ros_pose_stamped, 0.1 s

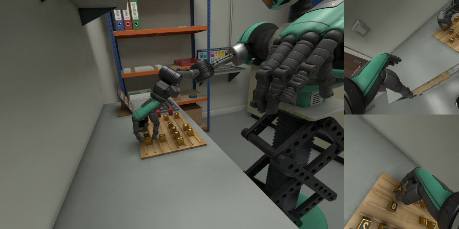R 631 47 35, 0 0 -100, 100 6 0, 16, tips 15 25 124, 15 69 126, 7 44 74, -10 41 66, -21 39 59. L 402 360 234, 0 0 -100, -100 0 0, 96, tips 15 12 123, 21 -106 124, 4 -106 125, -12 -107 122, -28 -104 102. Camera 623 563 317, -15 -91 -37, -98 19 -8
right_pose: {position: {x: 0.6309, y: 0.0471, z: 0.0345}, orientation: {x: -0.685, y: -0.729, z: 0.000, w: 0.002}}
right_gripper: {position: 0.0158}
right_thumb: {thumb_x: 0.0152, thumb_y: 0.0253, thumb_z: 0.1245}
right_index: {index_x: 0.0149, index_y: 0.0687, index_z: 0.1258}
right_middle: {middle_x: 0.0065, middle_y: 0.0437, middle_z: 0.0743}
right_ring: {ring_x: -0.0099, ring_y: 0.0406, ring_z: 0.0656}
right_little: {little_x: -0.0210, little_y: 0.0392, little_z: 0.0593}
left_pose: {position: {x: 0.4017, y: 0.3599, z: 0.2344}, orientation: {x: 0.707, y: -0.707, z: -0.001, w: 0.003}}
left_gripper: {position: 0.0960}
left_thumb: {thumb_x: 0.0152, thumb_y: 0.0120, thumb_z: 0.1231}
left_index: {index_x: 0.0211, index_y: -0.1057, index_z: 0.1242}
left_middle: {middle_x: 0.0040, middle_y: -0.1062, middle_z: 0.1253}
left_ring: {ring_x: -0.0125, ring_y: -0.1069, ring_z: 0.1215}
left_little: {little_x: -0.0281, little_y: -0.1044, little_z: 0.1022}

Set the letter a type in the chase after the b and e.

right_pose: {position: {x: 0.6309, y: 0.0471, z: 0.0346}, orientation: {x: -0.685, y: -0.729, z: 0.000, w: 0.002}}
right_gripper: {position: 0.0084}
right_thumb: {thumb_x: 0.0152, thumb_y: 0.0303, thumb_z: 0.1245}
right_index: {index_x: 0.0159, index_y: 0.0617, index_z: 0.1258}
right_middle: {middle_x: 0.0065, middle_y: 0.0431, middle_z: 0.0740}
right_little: {little_x: -0.0214, little_y: 0.0393, little_z: 0.0587}
left_pose: {position: {x: 0.4017, y: 0.3598, z: 0.2344}, orientation: {x: 0.707, y: -0.707, z: -0.001, w: 0.003}}
